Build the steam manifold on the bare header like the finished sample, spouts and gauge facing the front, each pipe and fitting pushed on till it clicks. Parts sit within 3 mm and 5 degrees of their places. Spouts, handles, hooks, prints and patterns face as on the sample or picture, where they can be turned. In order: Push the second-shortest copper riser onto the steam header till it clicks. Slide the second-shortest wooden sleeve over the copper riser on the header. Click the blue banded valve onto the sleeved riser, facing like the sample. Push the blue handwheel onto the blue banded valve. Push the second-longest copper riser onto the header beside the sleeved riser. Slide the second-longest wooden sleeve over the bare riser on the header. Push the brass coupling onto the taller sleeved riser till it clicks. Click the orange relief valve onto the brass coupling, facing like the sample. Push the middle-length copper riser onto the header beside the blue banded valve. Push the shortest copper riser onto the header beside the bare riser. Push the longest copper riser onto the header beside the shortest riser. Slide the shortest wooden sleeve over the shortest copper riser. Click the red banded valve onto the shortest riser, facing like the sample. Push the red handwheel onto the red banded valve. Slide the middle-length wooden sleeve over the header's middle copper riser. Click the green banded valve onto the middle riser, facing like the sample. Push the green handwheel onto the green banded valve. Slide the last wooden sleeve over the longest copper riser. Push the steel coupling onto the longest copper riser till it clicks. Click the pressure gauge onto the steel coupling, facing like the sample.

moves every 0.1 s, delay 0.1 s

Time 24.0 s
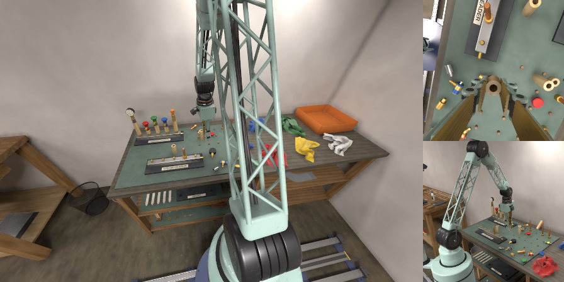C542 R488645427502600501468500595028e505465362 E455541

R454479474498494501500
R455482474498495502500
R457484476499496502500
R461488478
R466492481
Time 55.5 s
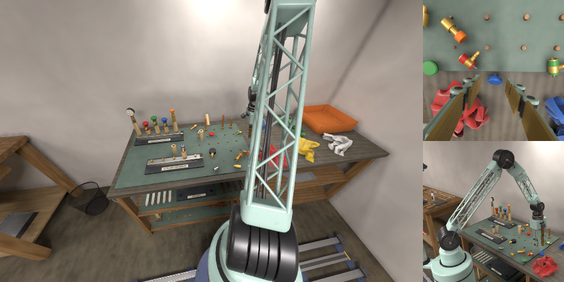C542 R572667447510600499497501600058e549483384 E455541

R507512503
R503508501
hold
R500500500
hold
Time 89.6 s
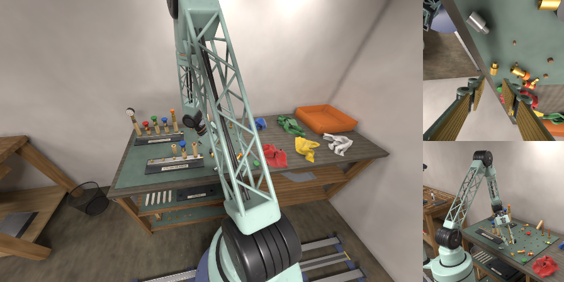C542 R530663399568573486520500598041e485486381 E455541

R510520497500500498500
R506514498
R504509499
R502504499
hold
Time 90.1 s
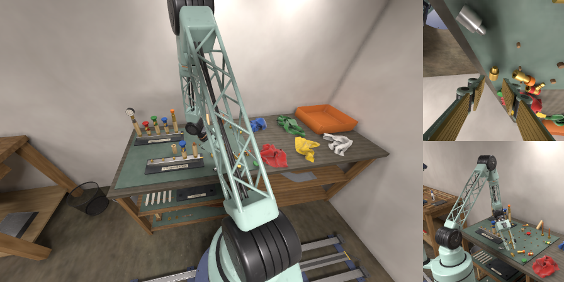C542 R534671398570570486520500598041e483495390 E455541

hold
hold
R502502500
R504506499500499499500
R507511499
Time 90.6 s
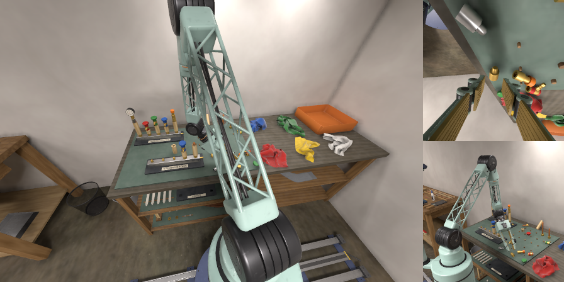C542 R535672398570570486519500598042e483496391 E455541

R508515498
R509515498
R507514498
R505510499
R503506500
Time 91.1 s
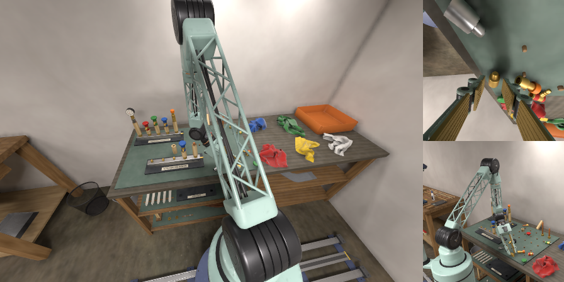C542 R539679397571570487519500598042e483502397 E455541

R502502500
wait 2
R500500500500500500460
R500500500500500500460
R500500500500500500460
hold
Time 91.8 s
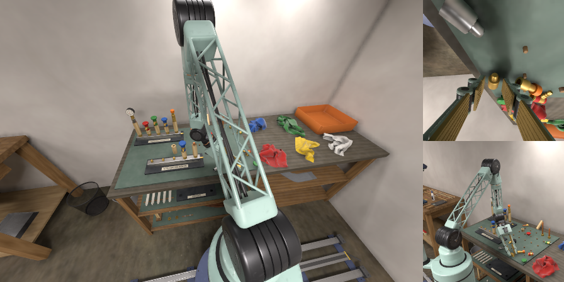C542 R540680397570570487519500598042e484504398 E455541

hold
R500500500500500500465
hold
hold
hold
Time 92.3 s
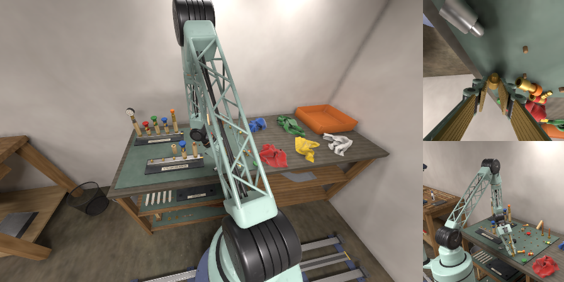C542 R540680397570570487519500598024e484503398 E455541

hold
R500495500
R499490500
R498481500500500501500
R496474501500500503500
R491469501499500507500
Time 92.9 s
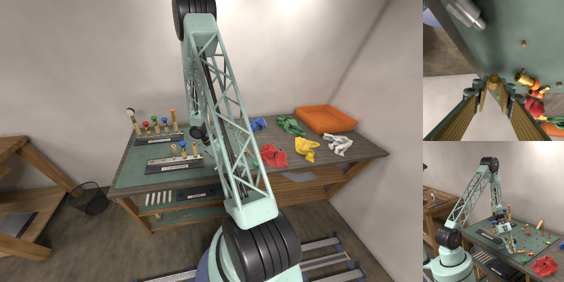C542 R539675397570571487518500598024e485499394 E455541

R486469503498499512500
R482473503497499516500
R481477504497498518500
R480479505498498519500
R479481505498498520500
